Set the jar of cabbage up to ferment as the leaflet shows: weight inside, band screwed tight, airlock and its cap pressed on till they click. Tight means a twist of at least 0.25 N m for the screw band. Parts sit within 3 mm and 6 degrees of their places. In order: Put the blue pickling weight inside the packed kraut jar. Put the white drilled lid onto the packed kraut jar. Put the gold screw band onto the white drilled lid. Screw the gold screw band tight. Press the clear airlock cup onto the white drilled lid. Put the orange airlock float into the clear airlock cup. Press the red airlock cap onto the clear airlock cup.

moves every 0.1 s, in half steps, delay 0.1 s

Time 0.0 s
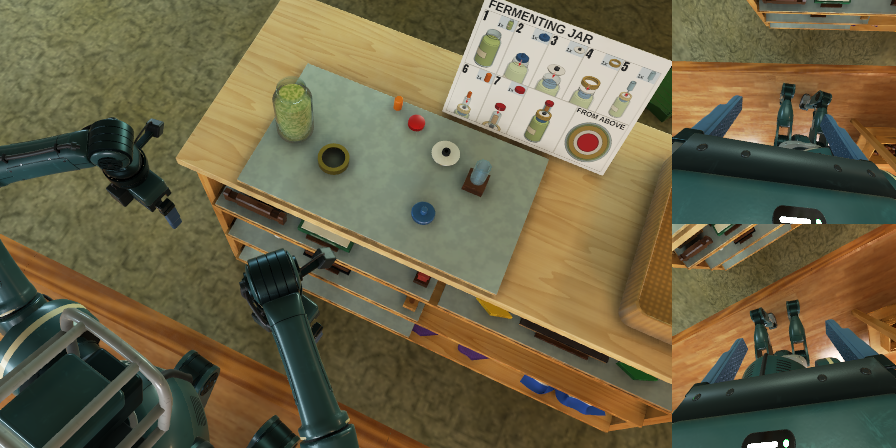C569 R480745301500600500579500439110e502710232 L416755356500600500579500439110e344720346

hold
R500496500 L500496500
R500484500e500484500 L500484500e500484500
R500468500e500466500 L500468500e500468500
R500454500e500456500 L500454500e500456500
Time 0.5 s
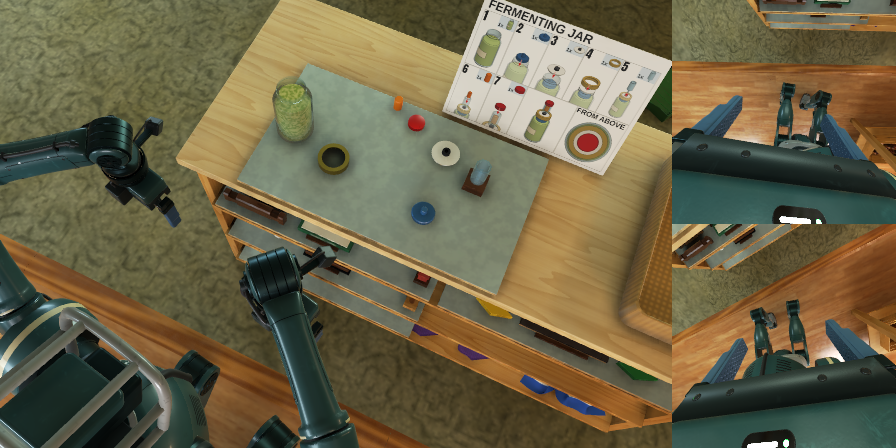C569 R480742301500600500579500439110e502707232 L416751356500600500579500439110e344716346

R500446500e499456503 L500446500e501454497
R500450500e499456503 L500450500e501454497
R500454500e498456501 L500454500e499456498
R500458500e500458500 L500458500e500458500
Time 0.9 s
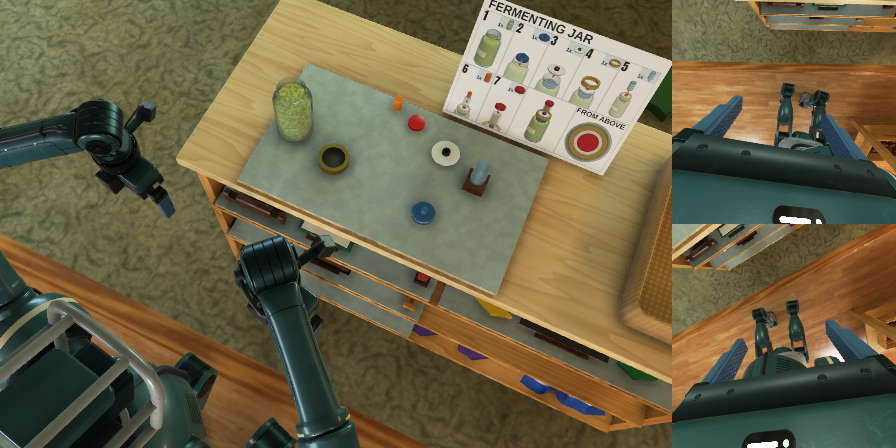C569 R480731301500600500579500439110e502697233 L416741356500600500579500439110e344707346

R500458500e500458500 L500458500e500458500
R500460500e500458500 L500458500e500458500
R500460500e500458500 L500460500e500458500
R500460500e500458500 L500460500e500458500
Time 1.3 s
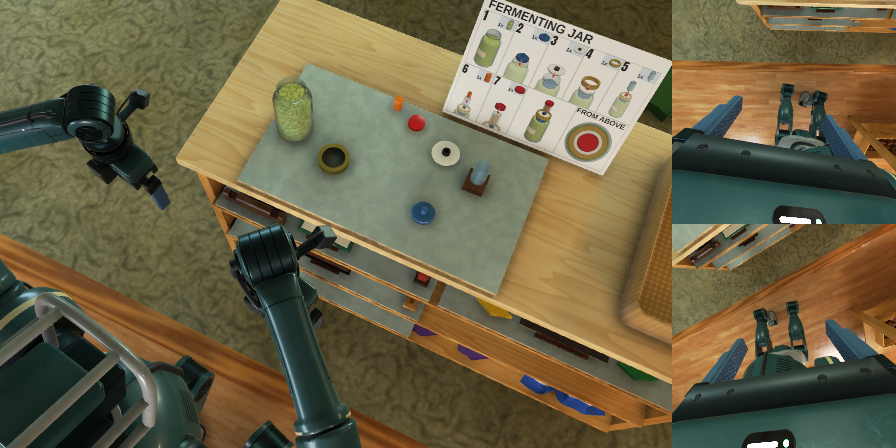C569 R480723301500600500579500439110e502689233 L416732356500600500579500439110e344698346

R500466500e502458499 L500466500e499460503
R500478500e503468497 L500478500e497470503
hold
R500500500
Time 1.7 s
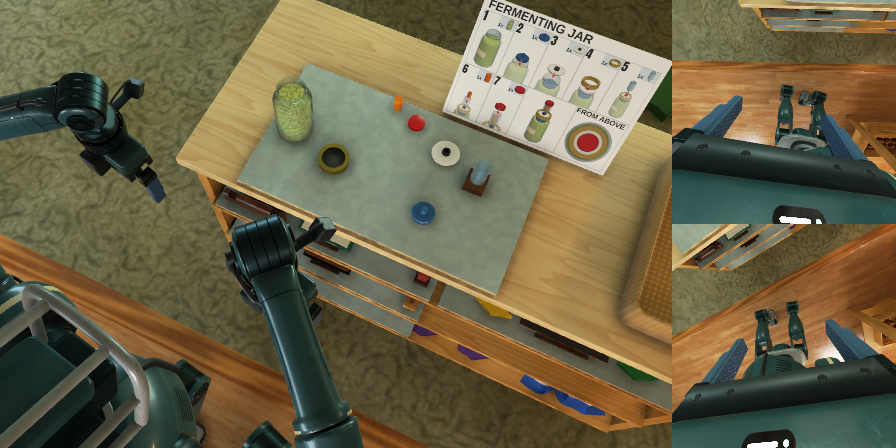C569 R480718301500600500579500439110e502682232 L416727356500600500579500439110e344692346

hold
hold
hold
B502499502
B508496511
